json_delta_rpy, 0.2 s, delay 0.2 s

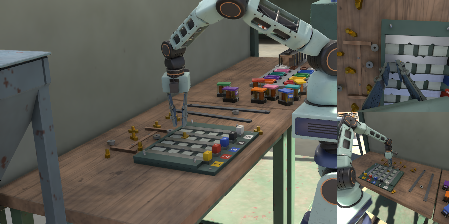R 563 36 960, 3 -9 -100, -95 -31 0, 23. Base. Camera -335 1634 1539, 49 -83 -28, -87 -49 -6

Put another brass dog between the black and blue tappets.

{"arm": {"position": {"x": 45.4, "y": -27.5, "z": 0.1}, "rotation": {"roll": 0.1, "pitch": -0.2, "yaw": 8.3}, "grip": 0.22}}
